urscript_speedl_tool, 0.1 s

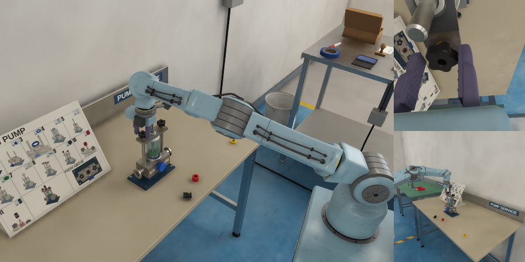R -135 741 972, 1 100 -1, 85 -1 -53, 39. Base. Camera 1752, 3 59 80, 100 -5 0

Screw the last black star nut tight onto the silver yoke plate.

speedl(in_tool([0.030, -0.002, 0.000, -0.02, 0.03, -1.82]), a=5)
rq_move(118)
set_base([0.000, 0.000, 0.00])
